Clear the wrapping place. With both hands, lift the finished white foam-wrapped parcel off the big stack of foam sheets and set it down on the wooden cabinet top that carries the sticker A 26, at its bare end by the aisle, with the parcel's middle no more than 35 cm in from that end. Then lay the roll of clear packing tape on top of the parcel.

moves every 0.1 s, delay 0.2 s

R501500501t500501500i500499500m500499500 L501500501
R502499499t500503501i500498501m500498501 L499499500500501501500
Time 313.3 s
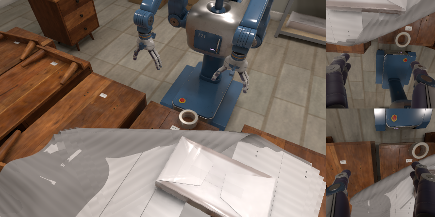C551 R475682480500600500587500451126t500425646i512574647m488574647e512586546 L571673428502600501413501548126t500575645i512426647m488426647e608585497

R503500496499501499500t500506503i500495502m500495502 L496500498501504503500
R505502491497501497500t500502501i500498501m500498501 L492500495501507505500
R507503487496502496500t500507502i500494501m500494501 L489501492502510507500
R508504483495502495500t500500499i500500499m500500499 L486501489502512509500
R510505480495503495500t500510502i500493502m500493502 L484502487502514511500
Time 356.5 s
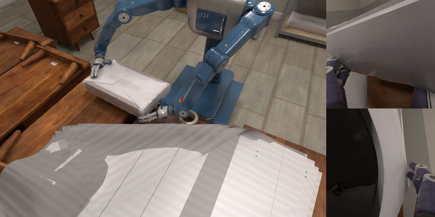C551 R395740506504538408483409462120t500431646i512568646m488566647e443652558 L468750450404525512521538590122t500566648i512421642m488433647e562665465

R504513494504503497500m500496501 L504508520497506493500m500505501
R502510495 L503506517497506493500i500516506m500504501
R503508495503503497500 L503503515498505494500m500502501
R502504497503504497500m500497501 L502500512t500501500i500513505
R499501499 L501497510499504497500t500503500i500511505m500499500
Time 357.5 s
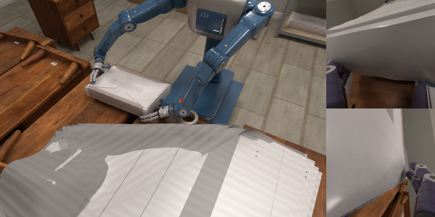C551 R390748507500542409478411459118t500431645i512568646m488565648e447665557 L471757455408534517530538587117t500565647i512428645m488434647e561665466

R490496508503508499500 L506495502499501496500t500503499i500506502m500500501
R491496508503507499500 L509494500498501495500t500504499i500504502m500499500
R490498508503507499500t500502501 L510494499497500494500
R490498508503508500500t500501500 L512494498496500494500t500502499i500502500m500501499
R491498508502507500500 L513494498495501494500t500500499i500503500
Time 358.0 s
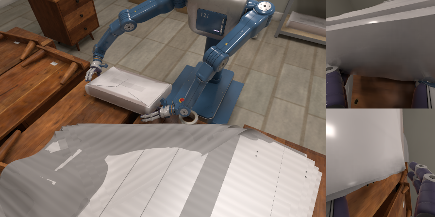C551 R383748511489545411473413459117t500434647i512568646m488568647e447664559 L474756454410540516533540586117t500567647i512432647m488434648e560661465

R491497508502507501500t500499499 L513494497495502494500
R491497508502506501500t500498499 L513494497495502495500t500501500i500501500m500499500
R492496508502505501500t500497499 L513494497495502495500t500501500i500501500m500501500
R493497507503505501500 L513495497495502496500m500501500
R493496507503505501500 L513495497494502496500i500498500m500498500
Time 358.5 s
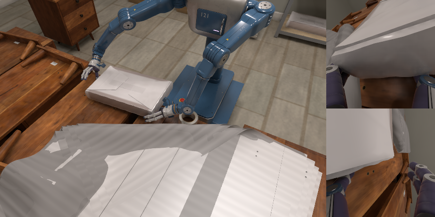C551 R377748515480547414470414459118t500432646i512568646m488568647e446662560 L479755451413547514537544581114t500566646i512435647m488435647e559653462

R494496507502504501500 L513495497495502496500t500503499i500497500m500496500
R495495506502502501500 L512495498495502496500t500504499
R497495505 L513495498495502497500
R498492505502501500500 L513495498495502497500t500504499
R499490505502502500500 L511495498496502498500t500503499
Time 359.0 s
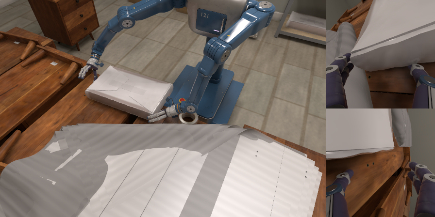C551 R373747518475550417469415458119t500431646i512568646m488568647e445660561 L486754448416553512542550575119t500568646i512432647m488432647e559647460

R498487505 L509493499497502499500t500503499
R499485506502501500500 L510491499498501500500t500501500
R501487505 L507491500498501500500t500499500
L504494501
hold
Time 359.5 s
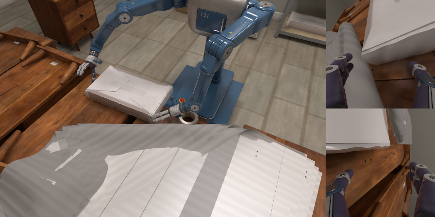C551 R372742520473553419468416456119t500431646i512568646m488568647e443652563 L490752446417555511545554571122t500571645i512432647m488432647e560642458

hold
hold
R502495501 L500496502
R502488501e503501493 L500489502e504503498
R502480501e504494493 L500481503e504494498
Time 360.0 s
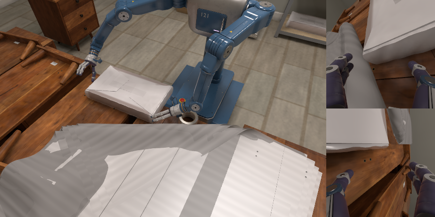C551 R372742520473553419468416456119t500431646i512568646m488568647e443651563 L491751446417555511545554571120t500569645i512432647m488432647e560641458

R502475501e504490492 L501476503e505490497
R503478501e503492493 L501480503e505493497
R502486501 L501486502
hold
hold
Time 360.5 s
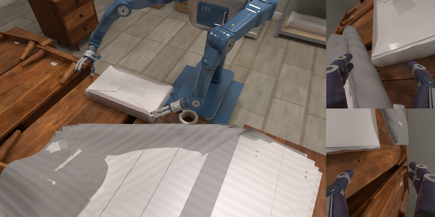C551 R372733520473553419468416456119t500431646i512568646m488568647e443642563 L491742446417555511545554571120t500569645i512432647m488432647e560632458

hold
hold
R501490501499502498500 L503500506503500500500
R500484501499504496500 L507502509506500500500
R500481501499505496500 L511504513508500499500
R501482500499504496500 L513506515510500499500
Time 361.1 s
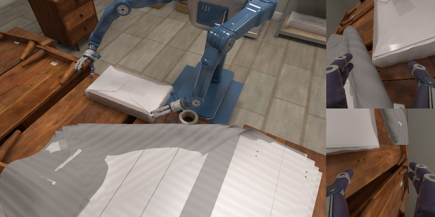C551 R371731520473553419465417457119t500431646i512568646m488568647e442639564 L491743447418555512545552573120t500569645i512432647m488432647e560633458

R502484500499504495500 L514508518513500499500
R502485499499504495500 L515509521515500498500
R503486499498504495500 L515510524515499497500
R503488499498505494500 L514511526515499497500
R503490498498504494500 L512511527515498497500
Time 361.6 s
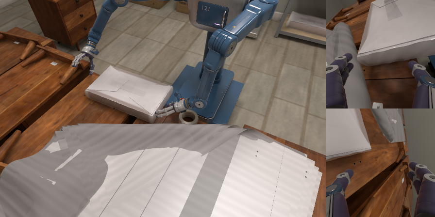C551 R371724519471553420455419462119t500431646i512568646m488568647e441630570 L498747455419554523546534582120t500569645i512432647m488432647e563636456

R504490496498504494500 L510510526514498496500
R505491494498504493500 L509510526513498496500
R506492493499505493500 L507508523512497496500
R507493493499505493500 L506506520509497497500
R507493492499505493500 L504504515507498498500
